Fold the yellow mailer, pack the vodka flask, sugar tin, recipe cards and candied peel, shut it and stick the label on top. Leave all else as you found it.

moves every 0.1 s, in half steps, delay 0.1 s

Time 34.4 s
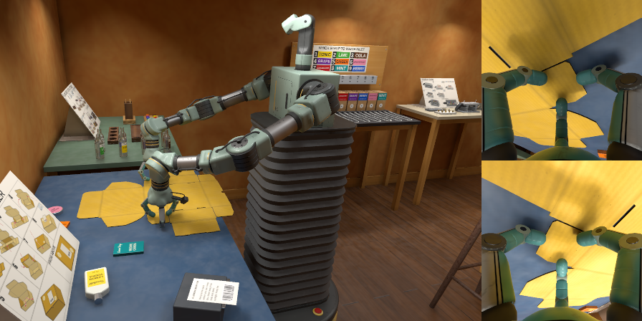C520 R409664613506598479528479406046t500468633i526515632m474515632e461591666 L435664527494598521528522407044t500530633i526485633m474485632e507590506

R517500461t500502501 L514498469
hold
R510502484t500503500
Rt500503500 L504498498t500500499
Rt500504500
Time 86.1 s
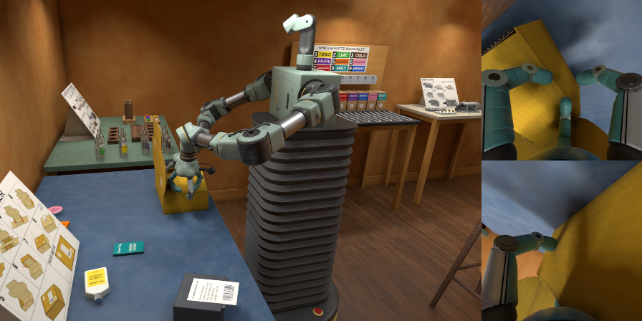C520 R425658599438575476536500407005t500485632i505506631m494506630e468598682 L456644543494599514535515408039t500530633i526493630m474492629e514579492

L496560529482500491500i506487506m496486506
L497568517480500490500i506487505m494489505
L500566504481500493500m494495503
L501562502m497497502
L502558499i499504499m499499501
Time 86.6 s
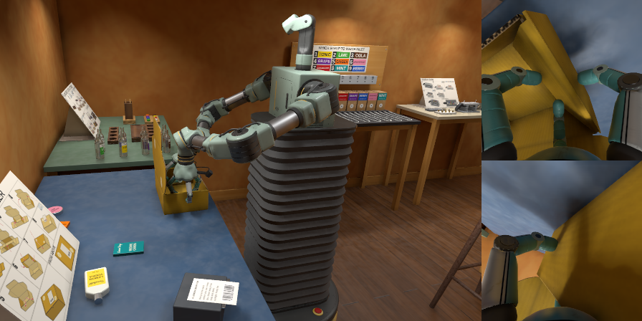C520 R425658599438575476536500407005t500486632i505507631m494507630e468598681 L454654549499600503536503407054t500532633i530478634m472477634e507582502

L504552498t500497500i495508499m503507500
L503534496t500496499i492510497m507511497
L504520494t500490496i485513493m515515492
L505506491t500486493i480514488m521515487
L504498489t500483490i478514484m523515483
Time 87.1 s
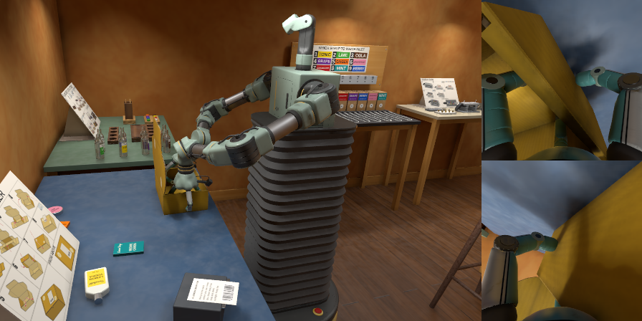C520 R425658599438575476536500407005t500486632i505507631m494507630e468598681 L455663549500600500536500407040t500528632i523485632m476484632e507587505

L505496487t500484491i484513488m517514487
L506492488t500479489i486513489m514514489
L505490491t500480490i491510496m508510497
L505488496t500482492i490508495m510508496
L504490498t500483491i487508492m512508493
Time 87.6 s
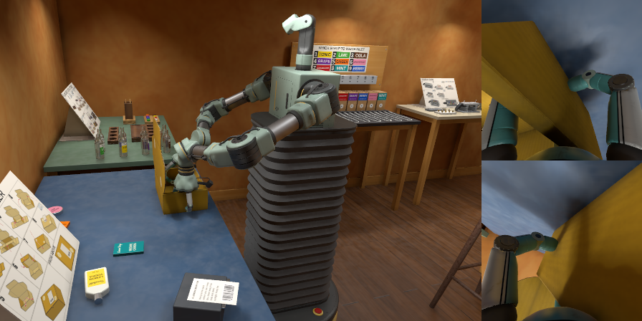C520 R425658599438575476536500407005t500486632i505507631m494507630e468598681 L456663546500600499536499407007t500517629i507495624m493495623e508587503

L504490498t500483489i486509489m513509490
L503492496t500484489i488509489m512509490
Lt500487491i490508491m509508492
Lt500489493i493506493m507506494
Lt500489492i491507492m508507492
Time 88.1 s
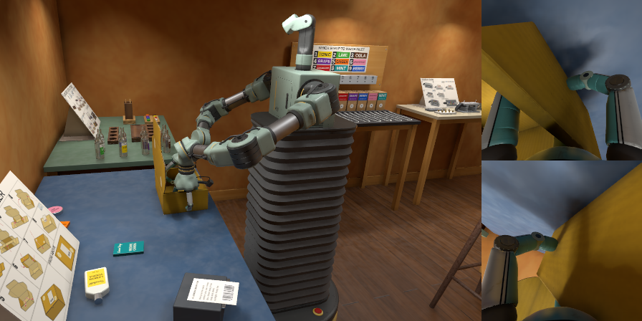C520 R425658599438575476536500407005t500486632i505507631m494507630e468598681 L456662546500600500535500406006t500516632i507494627m494494627e508586502

L503496496t500484488i486510485m514510486
Lt500483487i485511484m513510488
L503496496t500480486i482512482m516511486
L503498496m516512487
L503500496
L502504499t500482487i484513482m514512487
L502506499t500486490i487511486m511509491
L502506499t500491494i491507492m507506495
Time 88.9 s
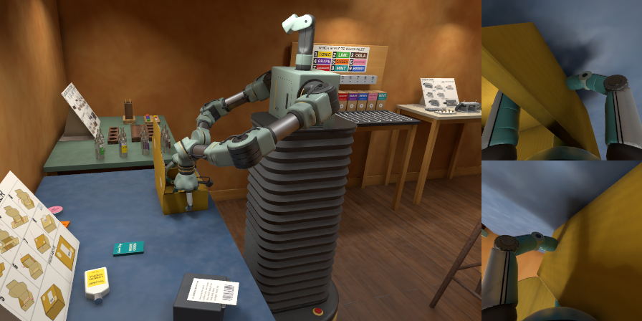C520 R425658599438575476536500407005t500486632i505507631m494507630e468598681 L456662546500600500535500406006t500515633i507494628m494493628e508586502

L502506499t500497498i497503498m503502499
L502508499t500501500i500499500m499500500
L502510499
L502510499m499500500
Lt500502500i501500500m498499500
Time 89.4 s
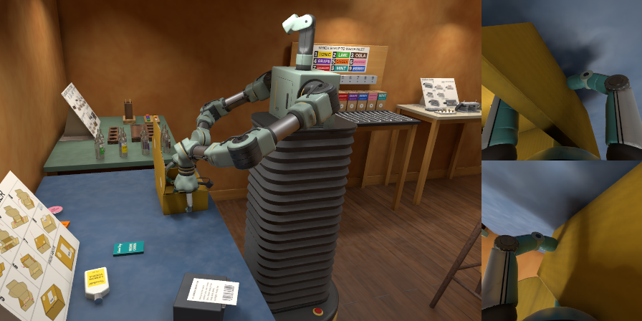C520 R425658599438575476536500407005t500486632i505507631m494507630e468598681 L456663546500600500535500407008t500516634i507493629m493493628e508587502

L503504501t500504500i503499500m496498500
L503500501t500505499i506498502m492497502
Lt500503499i508498502m491498503
L503492501t500503499i509497503m491498503
L500486500
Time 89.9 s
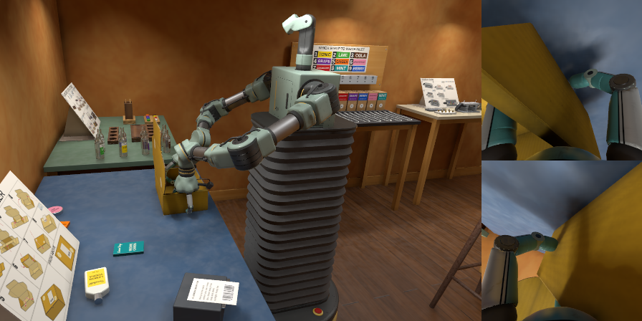C520 R425658599438575476536500407005t500486632i505507631m494507630e468598681 L456664546500600500536500407021t500521633i514491631m485490630e509588503

L500464500t500509500i511495502m490495502
L500440500
L501414502503500501500
L502396504505500502500
L500394504508500503500
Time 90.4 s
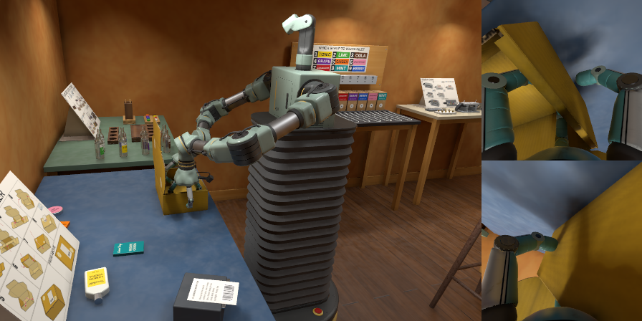C520 R425658599438575476536500407005t500486632i505507631m494507630e468598681 L456655546500600500536500407043t500530633i525486633m475485633e508583501

L498402505508500503500
L500432504507500501500
L500460504
hold
hold
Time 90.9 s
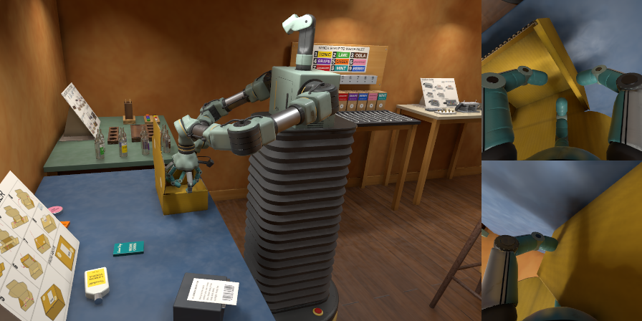C520 R425658599438575476536500407005t500486632i505507631m494507630e468598681 L455641547498600504536505407044t500530633i526485633m474485633e508574497

hold
hold
hold
L502498499
hold
L503498496
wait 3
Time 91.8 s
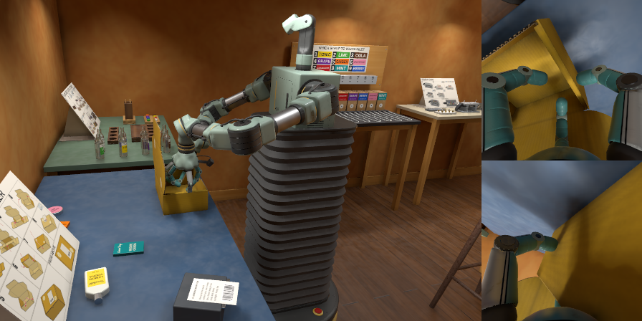C520 R425658599438575476536500407005t500486632i505507631m494507630e468598681 L455641547498600505536505407044t500530633i526485633m474485633e508573497

hold
L489498523511502504500
L479500544520504508500
L475510550522504509500
Rt500514490i485488485m514489486 L481522540519504507500
R503508501501504502500t500505497i494495496m506496496 L489530523
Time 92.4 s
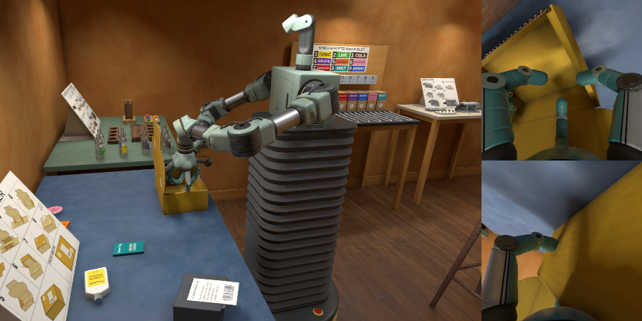C520 R425658599438575476536500407005t500486632i505507631m494507630e468598681 L453641552496599513534514407044t500530633i526485633m474485633e508576498

R501506502t500499500i501500500m499500500 L496534511
R501502502t500498500i502501500m498501500 L500526504
R500498500t500499500i501500500m499500500 L501520502
Rt500498500i501500500m499500500 L502500504497500499500
R502494499500504500500t500496500i504502500m496502500 L500476504495500498500t500502505
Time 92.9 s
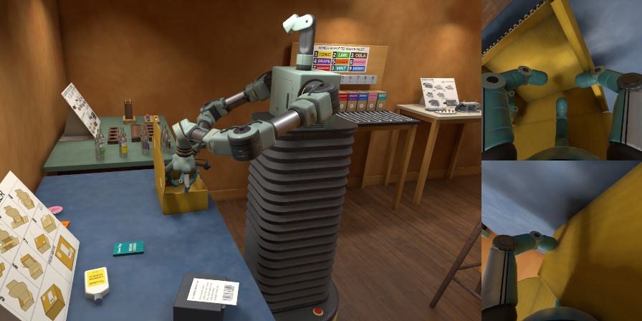C520 R425658599438575477535500406009t500484632i507508631m492508631e468598681 L452644554495599515533516407042t500528630i526485633m474485633e508579499

R512472503504504489500t500487501i517507500m485507501 L501452506489500496500
R523444507509502478500t500487501i523509500m479509501 L500434504489500496500t500502503
R537416511513502467500i522508500m482507501 L504440503489500496500t500500499
R544402512516500459500i508503501m492502501
R550402511520496453500i500499501m499499501
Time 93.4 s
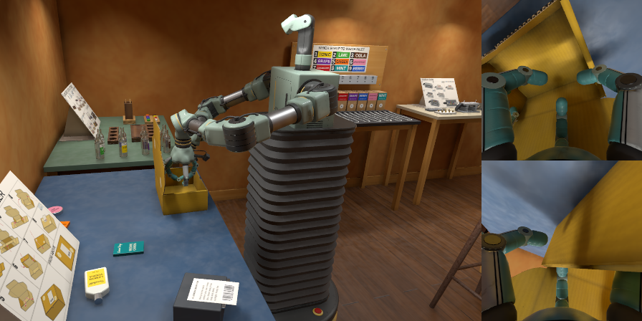C520 R428651600446582481533500406047t500470633i529517632m473516632e466594681 L451636555497600509534509406044t500531634i526485633m474485633e504572501

R551404509523492447500m502499501
R552410506525488441500t500501500m502499500
R553418503527484440500
R543438502520488455500i499500500 L502496499
hold
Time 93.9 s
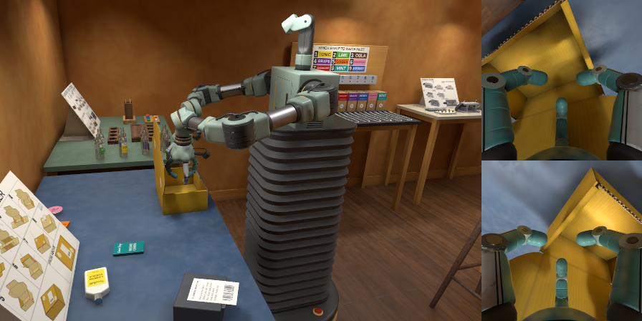C520 R438635602477597492539502408044t500470633i526515632m474515633e458576678 L451636555498600508534508406044t500530633i526485633m474485633e504571501

R515480499506496486500
hold
hold
hold
hold
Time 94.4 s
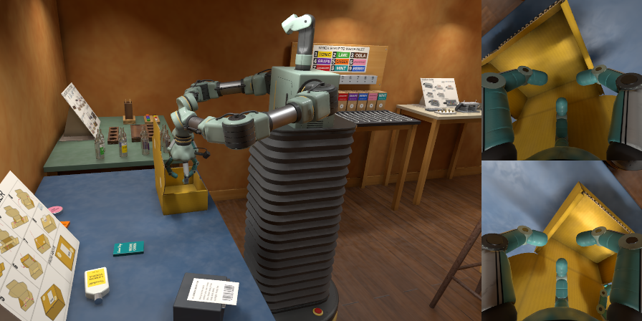C520 R440632602486599496541502409044t500470633i526515632m474515633e457571675 L451635555497600508534508406044t500530633i526485633m474485633e504571501

B499504495
B497511485
B495521472
B494529461
B493537450
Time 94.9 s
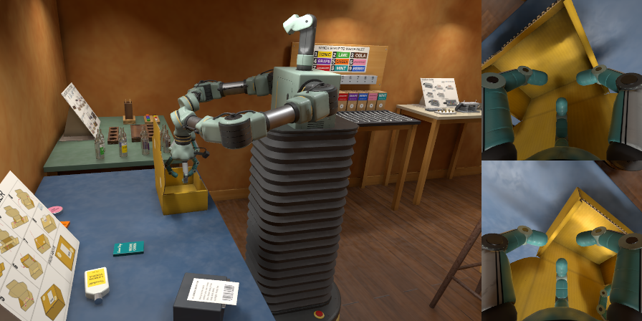C520 R442632605487599496537501407044t500470633i526515632m474515633e461571675 L451635557498600508529508405044t500530633i526485633m474485633e502571500

B492544441
B490551432
B490556425
B489560420
B489563416
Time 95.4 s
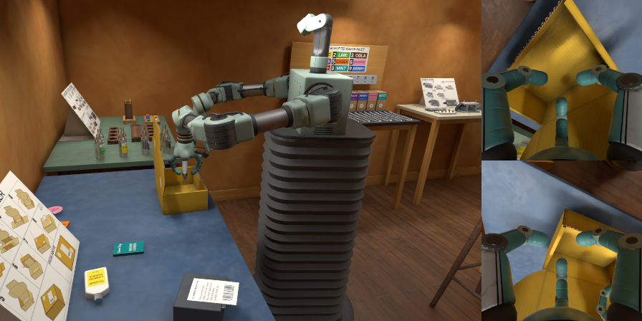C520 R455632611486599500515502401044t500470633i526515632m474515633e487571676 L453635562500600508507508401044t500530633i526485633m474485633e491571496

B489564414
B490565412
B490564414
B489562417
B489559422
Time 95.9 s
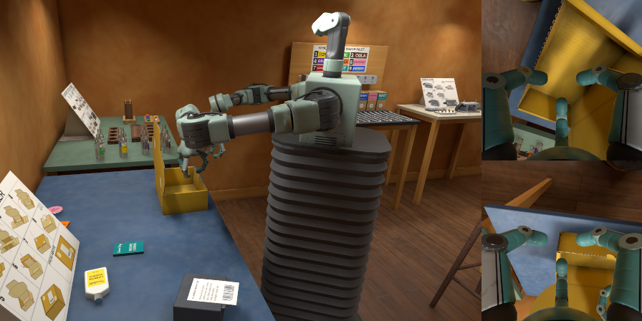C520 R474632614486599504486502401044t500470633i526515632m474515633e523571668 L457635568502600508478508403044t500530633i526485633m474485633e474571495

B490554427
B491548435
B492541444
B493534454
B495526465
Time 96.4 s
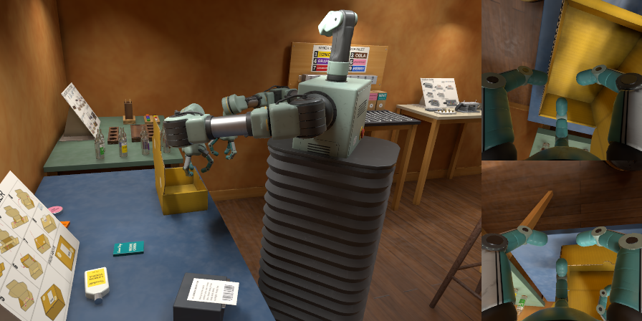C520 R488632613488599507464502407044t500470633i526515632m474515633e549571654 L461635572504600507456508411044t500530633i526485633m474485633e460571498

B496518477
B498509488
hold
hold
hold
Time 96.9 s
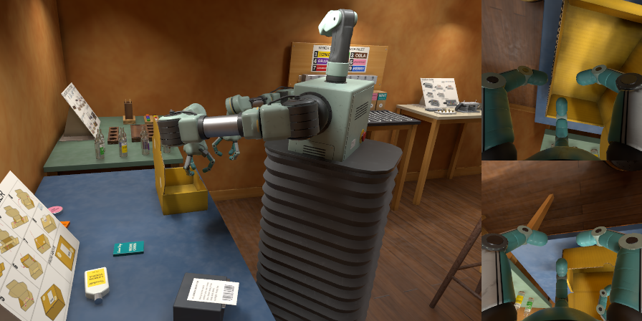C520 R491632613488599508458502409044t500470633i526515632m474515633e557571648 L462635573504600507451508413044t500530633i526485633m474485633e456571499

hold
hold
hold
hold
hold
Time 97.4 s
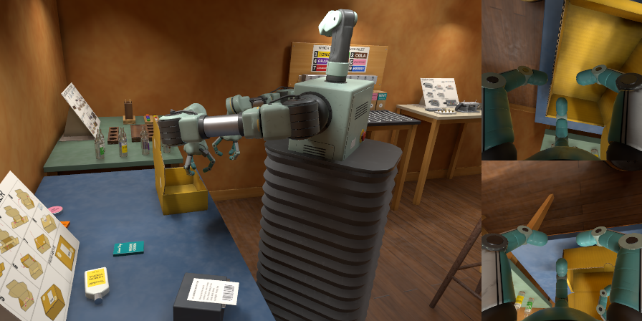C520 R491632613488599508458502409044t500470633i526515632m474515633e557571648 L462635573504600507451508413044t500530633i526485633m474485633e456571499

hold
L506496466t500503502i505497504m495497504
L510494429t500507509i512492514m487493514
L514490387498502501500t500520513i516491512m484491512
L516488362t500519510i516491508m484491508
L518488347498504501500
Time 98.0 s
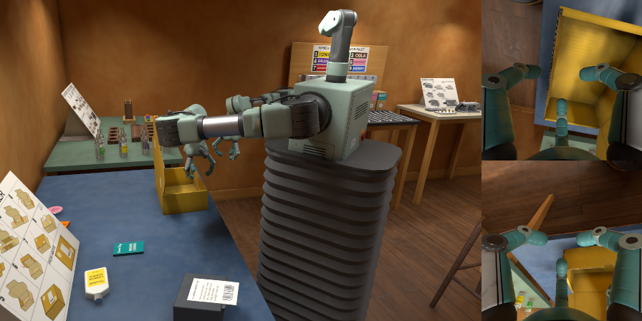C520 R491632613488599507458502409044t500470633i526515632m474515633e557571648 L463635566504600507451508413067t500539642i537479644m463479644e455570492

L519490342m495497501
L520490339498504501500t500502500
L520490339t500502500
L520488339496502500500
L519488342496502500500
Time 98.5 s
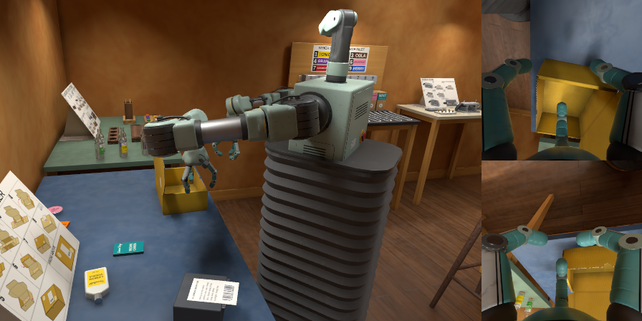C520 R491632613488599507458502409044t500470633i526515632m474515633e557571648 L466633537503600507449507414091t500553646i546473646m454473647e454568464

L517488341496502500500
L509490343496504502500
L483490350
L457492359496504502500
L426494369496504502500
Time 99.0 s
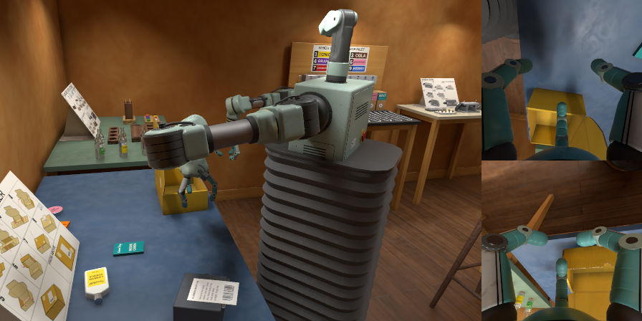C520 R491632613488599507458502409044t500470633i526515632m474515633e557571648 L468632508503600505447505415091t500554647i546473646m453473647e463564435

L406496379496506502500
L395498384496504502500
L390498387496504502500
L388498387
L389496389497504504500
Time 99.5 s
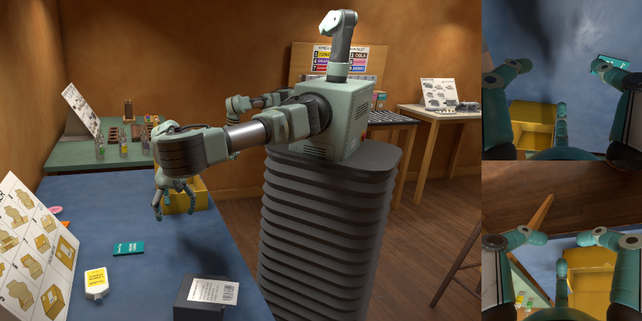C520 R491632613488599508458502409044t500470633i526515632m474515633e557571648 L451632485502600503445504416091t500554647i546473646m453473647e475560418

L391496388
L391496388497504504500
L389496389
L389496389496502502500
L389500389496502502500
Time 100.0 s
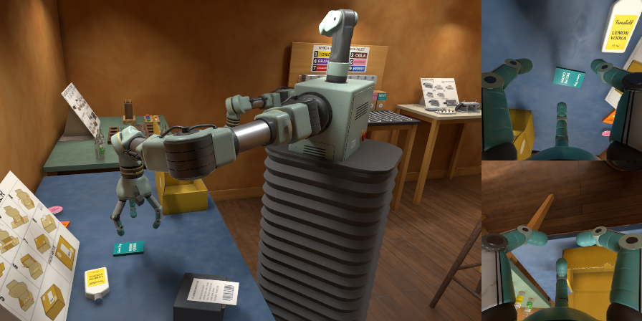C520 R491632613488599508458502409044t500470633i526515632m474515633e557571648 L430632464501600502443502418091t500554647i546473646m453473647e479559414

L395508393
L416538414497502504500
L442568439
L468578466
L488572484
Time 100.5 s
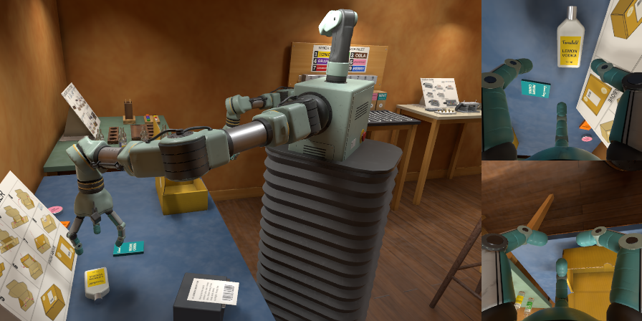C520 R491632613488599508458502409044t500470633i526515632m474515633e557571648 L412634446501600501443501418091t500554647i546473646m453473647e475562418

L497546495
hold
hold
hold
hold
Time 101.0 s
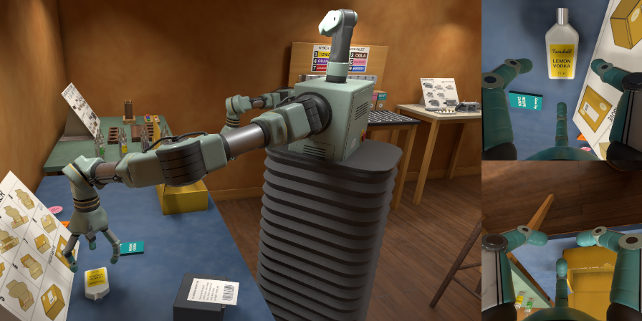C520 R491632613488599508458502409044t500470633i526515632m474515633e557571648 L409645443500600500442500418091t500554647i546473646m453473647e473566420

hold
hold
hold
L505494502
L506494504
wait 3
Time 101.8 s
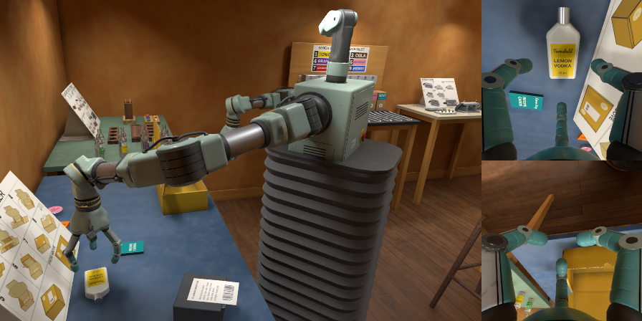C520 R491632613488599508458502409044t500470633i526515632m474515633e557571648 L409645444500600500442500418091t500554647i546473646m453473647e473566420

hold
L502522499t500499500i499500500m501500500
L503548501500502500500e486518522
L503566501t500495500i493504500m507504500
L503564501t500498500i498501500m502501500
L503554501t500493500i492505500m508505500
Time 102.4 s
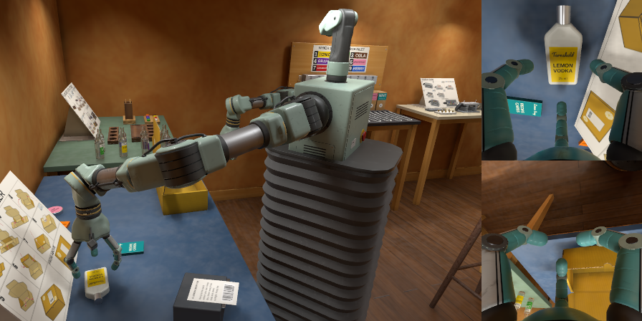C520 R491632613488599508458502409044t500470633i526515632m474515633e557571648 L409652444500600500442500419085t500551647i543475646m457475647e473568422

L504546500t500501500i502499500m498499500
L503540501
L504534500
L503524501
hold
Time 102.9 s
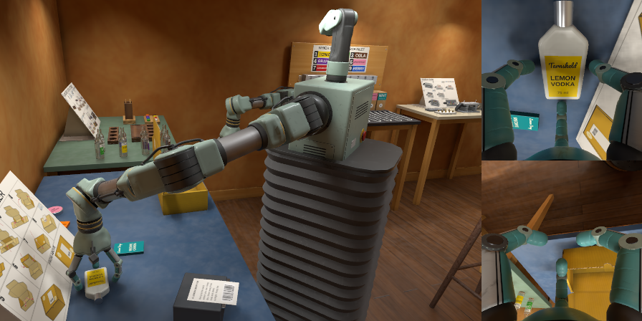C520 R491632613488599508458502409044t500470633i526515632m474515633e557571648 L409661444500600500442500419086t500551647i544475647m456474647e471572425

hold
Lt500496500i496502500m503502500
Li494503500m505504500
Lt500489499i486508499m514508499
Lt500483498i478513496m522513496
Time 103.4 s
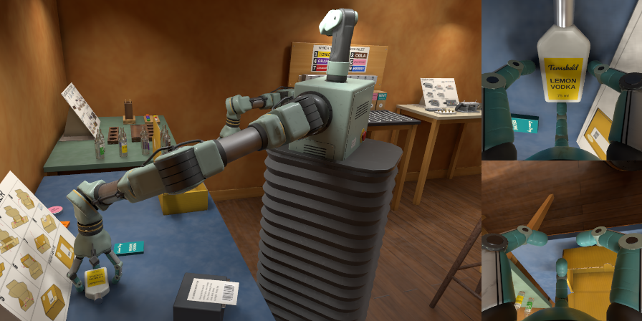C520 R491632613488599508458502409044t500470633i526515632m474515633e557571648 L409662444500600500442500419080t500548647i542476646m458476646e471573426

Lt500484498
Lt500502500i504498500m496498500
Lt500500499i501500500m497498500
L503502501t500493498i492505498m506504498
Lt500485497i483510495m516509495
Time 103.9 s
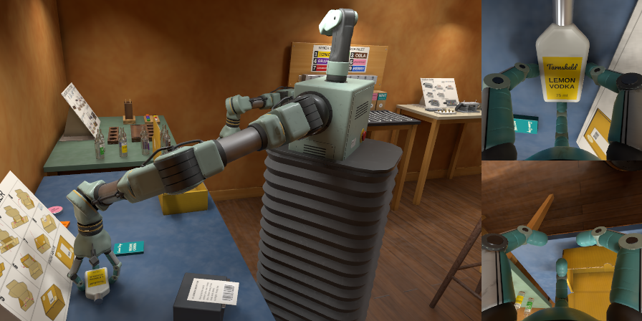C520 R491632613488599508458502409044t500470633i526515632m474515633e557571648 L409662444500600500442500419065t500542646i535479646m466480645e471573426

L503502501t500484497i480512494m519511494
L503498501t500485496i481512493m517509494
L504474503
L504446503t500485495i483514493m509504496
L503416501i485516494m506502498
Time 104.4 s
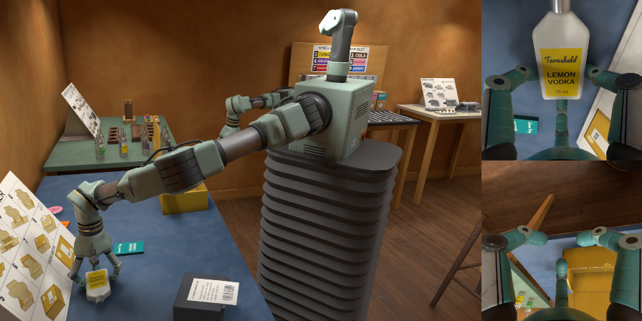C520 R491632613488599508458502409044t500470633i526515632m474515633e557571648 L409662444500600500442500419054t500539645i530478644m476486643e471573426

L504402500
L504422500i486518494
L504450500
Li486519493m506501498
hold
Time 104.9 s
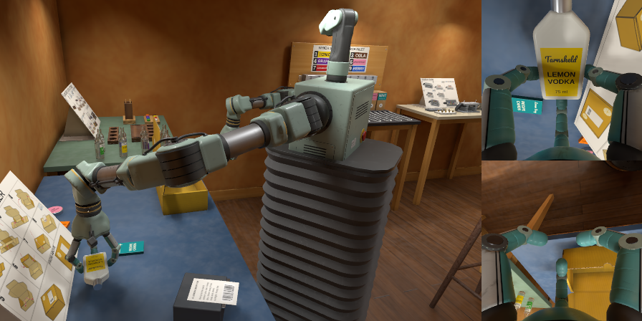C520 R491632613488599508458502409044t500470633i526515632m474515633e557571648 L410648443500600500442500419054t500539645i531478645m476486643e473567421

Li486519493m505501499
Li487519493
L503490501
L503460501
L507426505t500484496i487519493m503501499
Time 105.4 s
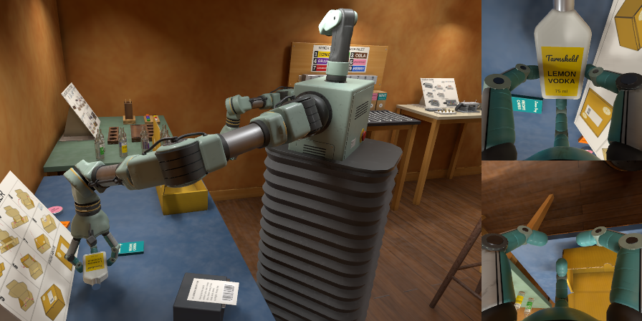C520 R491632613488599508458502409044t500470633i526515632m474515633e557571648 L409648443500600500442500419054t500539645i532480645m477486643e473566421

L524400522
L545396543
L573420569i487519493m502500500
L593450591500502500500
L606478604
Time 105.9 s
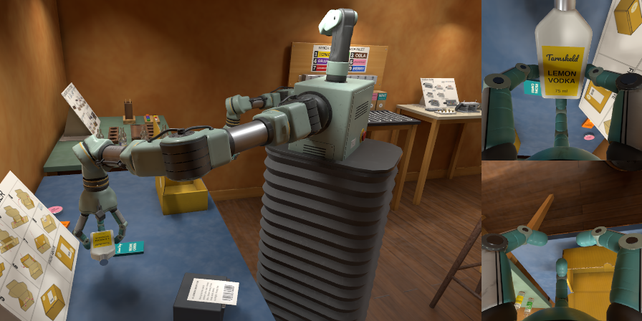C520 R491632613488599508458502409044t500470633i526515632m474515633e557571648 L415633450500600500442500419054t500540645i533480645m477485643e476561416

L612490613i487520493m501500500
L615496614499502498500
L616496613
L616498613t501485496i486519493m499500500e476504525
L616498613501502497500
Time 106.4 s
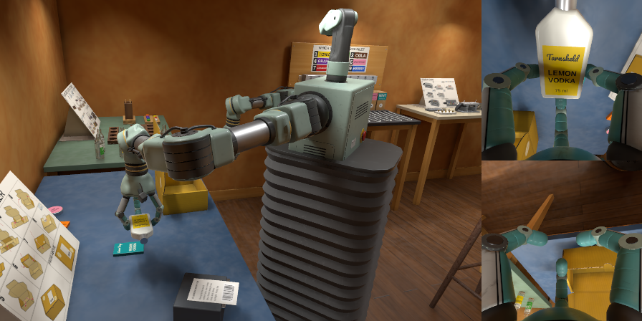C520 R491632613488599508458502409044t500470633i526515632m474515633e557571648 L436631470499600499441499420055t500540645i534481645m477485643e478560414

L615496615
L612496617502502499500i485516494m508506496
L605496622500504500500
L596496627t501484496i485518493m502502499
L583496635
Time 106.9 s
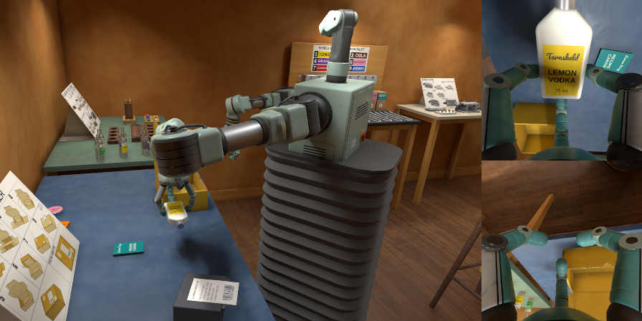C520 R491632613488599508458502409044t500470633i526515632m474515633e557571648 L456631492500600500439500420054t500540645i533481645m478487642e471562422

L567496643
L548496650501502497500
L530496654
L508496656502504499500
L490496656
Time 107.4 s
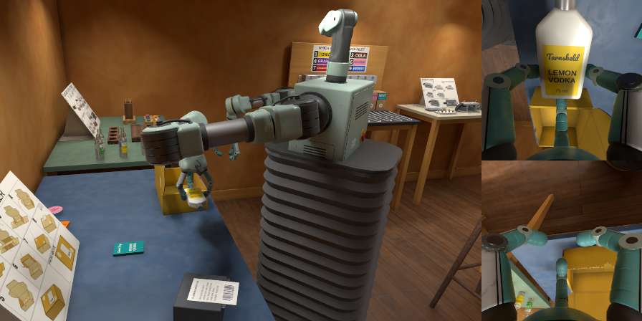C520 R491632613488599508458502409044t500470633i526515632m474515633e557571648 L466631519500600500438500421054t500540645i533481645m477486642e458565447

L474496654
L463496653500502500500
L455496650
L452496650501502502500
L449494649501504502500
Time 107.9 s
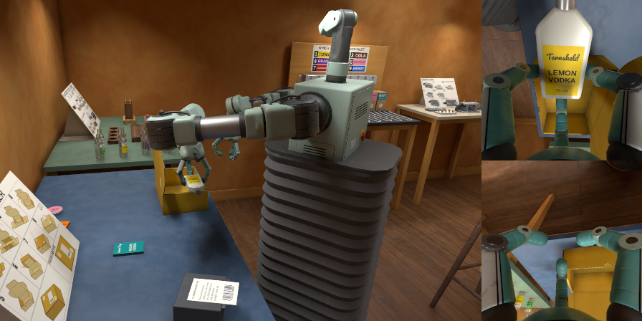C520 R491632613488599508458502409044t500470633i526515632m474515633e557571648 L460631548501600499437500422054t500540645i533481645m477486642e453566476

L448498641
L437514610501504502500
L432540571501504502500
L445580533t501484495m502500499
L464612508
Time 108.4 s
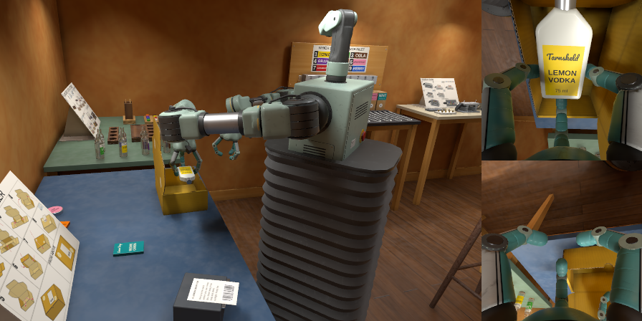C520 R491632613488599507458502409044t500470633i526515632m474515633e557571648 L449634571501600499435500424054t500540645i533481645m477486642e456568500

L486624498503502501500
L495618494
L500594496
L502572495
L503552496
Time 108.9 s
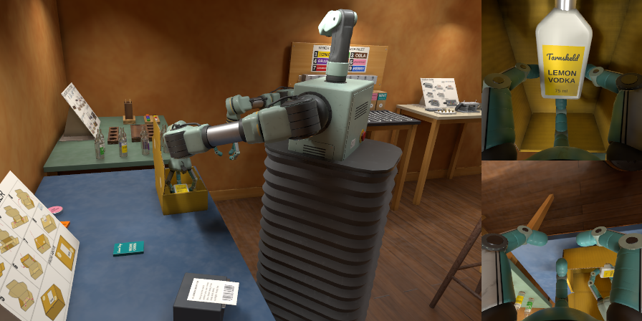C520 R491632613488599507458502409044t500470633i526515632m474515633e557571648 L446655572501600500434501424054t500540645i533481645m477486642e460582504

L503540496t500488497i489513495
Lt500496499i496505499m501500500
L501508497t500501501i501500501m499500501
Lt500502502i502499502m498499504
L501494497t500503501i503499501m497499503
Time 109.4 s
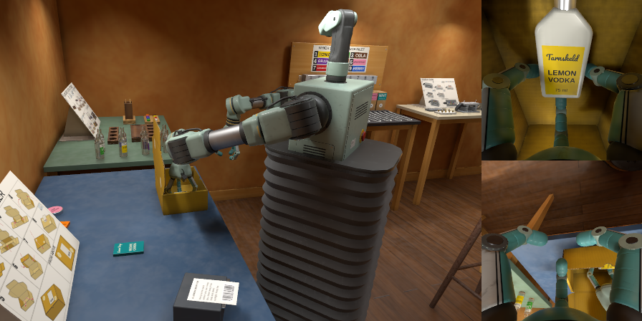C520 R491632613488599507458502409044t500470633i526515632m474515633e557571648 L446662572500600500434501425057t500542646i535479645m477485643e462587504

Lt500504501i503499501m497498503
Lt500507500i506497500m489494501
Lm486493501
Li505497500m486493501
Lt500502500m491495500
